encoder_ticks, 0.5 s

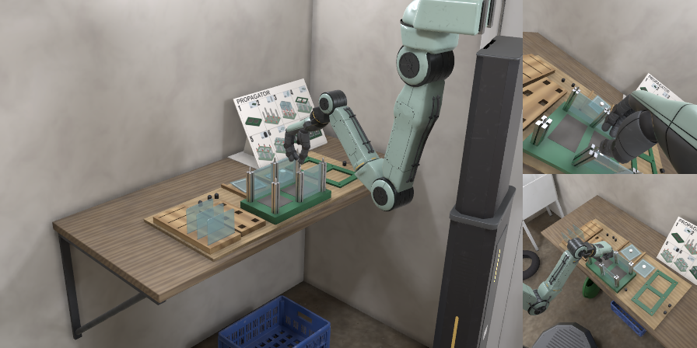R joints 24 4 128 3 -94 -4, 526 -166 1060, 4 -1 -100, 94 -33 4, 15, tips 19 39 149, 31 73 150, 8 73 150, -13 48 80. Torso joints 770. Base. Camera -383 1640 1913, 46 -79 -41, -86 -50 0
2321,2097,3509,2082,983,2005,15,19,39,149,31,73,150,8,73,150,-13,48,80,770,0,0,2048

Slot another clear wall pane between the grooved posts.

2113,2135,3440,1966,998,2148,15,19,39,149,31,73,150,8,73,150,-13,48,79,770,0,0,2048
